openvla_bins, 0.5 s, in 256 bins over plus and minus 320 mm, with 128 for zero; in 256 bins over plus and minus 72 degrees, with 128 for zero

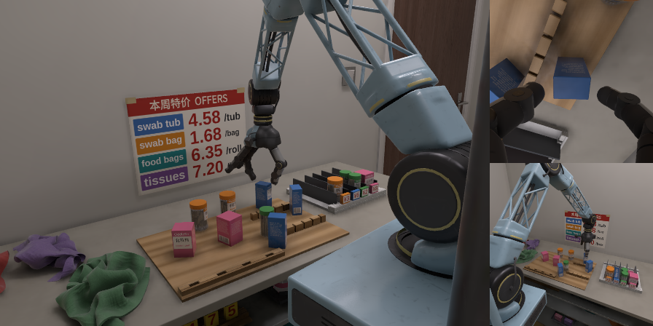R 61 43 1196, 2 96 29, -83 -15 55, 59, tips 0 -43 176, 30 122 159, 0 40 178, -30 122 160. Camera 499, -4 -96 -28

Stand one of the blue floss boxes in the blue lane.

128 135 130 128 128 128 101 128 128 128 128 128 128 128 128 128 128 128 128
